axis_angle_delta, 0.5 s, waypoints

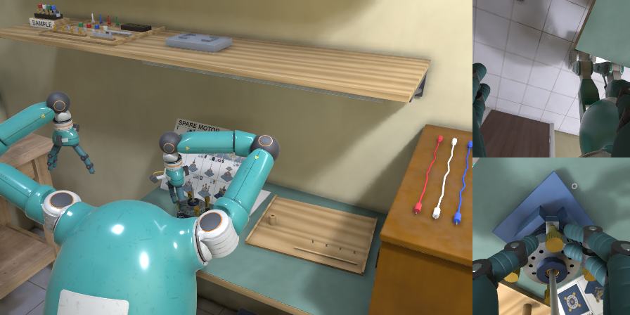R 357 -26 983, 8 -4 -100, 81 59 4, 26, tips 0 -22 145, 12 21 147, -12 21 146. L 320 340 1095, 0 0 -100, 0 -100 0, 126, tips 0 75 145, 12 -74 147, -12 -74 147. Camera -834 -500 1815, 86 20 -46, 22 -98 0

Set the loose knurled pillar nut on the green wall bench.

right position: -0.1 0.5 -0.1; rotation: -0.08 -0.22 -0.97 62.7; gripper: 2.6; thumb: 0.0 0.0 0.0; index: 0.0 0.0 0.0; middle: 0.0 0.0 0.0
left position: 0.0 0.1 0.0; rotation: -0.90 -0.33 -0.27 0.1
